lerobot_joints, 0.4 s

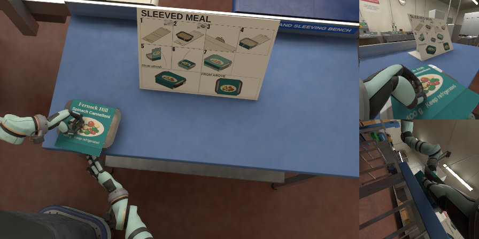R joints 37 95 -63 132 -77 -31 143, 449 -222 860, 66 33 -68, 33 68 65, 24, tips 47 87 63, 23 120 81, 4 126 89. L joints 81 30 -54 103 63 -70 116, 533 -126 958, -8 -70 -71, -99 11 0, 0, tips 15 -33 89, 16 -43 91, 6 -37 57. Torso joints 169. Base. Camera 364 -505 1963, 28 8 -96, 30 -95 1
{"right_j1.pos": 37.1, "right_j2.pos": 95.0, "right_j3.pos": -62.7, "right_j4.pos": 132.1, "right_j5.pos": -77.5, "right_j6.pos": -31.3, "right_j7.pos": 142.9, "right_grip.pos": 29, "right_thumb_x.pos": 46.8, "right_thumb_y.pos": 87.1, "right_thumb_z.pos": 62.8, "right_index_x.pos": 22.6, "right_index_y.pos": 120.4, "right_index_z.pos": 81.2, "right_middle_x.pos": 3.7, "right_middle_y.pos": 126.2, "right_middle_z.pos": 88.9, "left_j1.pos": 80.6, "left_j2.pos": 30.4, "left_j3.pos": -54.3, "left_j4.pos": 102.7, "left_j5.pos": 63.3, "left_j6.pos": -69.8, "left_j7.pos": 115.6, "left_grip.pos": 0, "left_thumb_x.pos": 15.0, "left_thumb_y.pos": -33.3, "left_thumb_z.pos": 89.5, "left_index_x.pos": 16.1, "left_index_y.pos": -42.7, "left_index_z.pos": 91.2, "left_middle_x.pos": 5.6, "left_middle_y.pos": -36.9, "left_middle_z.pos": 57.2, "t1.pos": 168.8, "forward.pos": 0.0, "left.pos": 0.0, "turn_left.pos": 0.0}

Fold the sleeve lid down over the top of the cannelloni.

{"right_j1.pos": 15.9, "right_j2.pos": 88.7, "right_j3.pos": -37.0, "right_j4.pos": 131.1, "right_j5.pos": -80.9, "right_j6.pos": -20.6, "right_j7.pos": 137.9, "right_grip.pos": 31, "right_thumb_x.pos": 46.9, "right_thumb_y.pos": 87.6, "right_thumb_z.pos": 63.1, "right_index_x.pos": 22.7, "right_index_y.pos": 120.6, "right_index_z.pos": 81.1, "right_middle_x.pos": 2.7, "right_middle_y.pos": 129.2, "right_middle_z.pos": 84.9, "left_j1.pos": 80.7, "left_j2.pos": 30.5, "left_j3.pos": -54.6, "left_j4.pos": 102.5, "left_j5.pos": 63.2, "left_j6.pos": -69.3, "left_j7.pos": 115.6, "left_grip.pos": 0, "left_thumb_x.pos": 14.5, "left_thumb_y.pos": -35.1, "left_thumb_z.pos": 89.4, "left_index_x.pos": 17.1, "left_index_y.pos": -41.4, "left_index_z.pos": 90.2, "left_middle_x.pos": 5.6, "left_middle_y.pos": -37.0, "left_middle_z.pos": 57.3, "t1.pos": 169.6, "forward.pos": 0.0, "left.pos": 0.0, "turn_left.pos": 0.0}
